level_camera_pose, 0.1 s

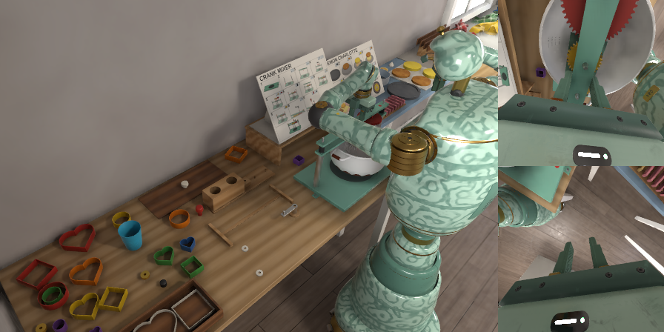R 794 824 1466, -1 100 -1, 4 1 100, 31. L 431 879 1318, -1 100 -1, 67 0 -74, 34. Base. Camera 1943, 0 65 76, 100 0 0
R699706617499600499504501600031 L608720579499600499567500426034 B500500500

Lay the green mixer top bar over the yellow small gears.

L608720579499600499567500426000
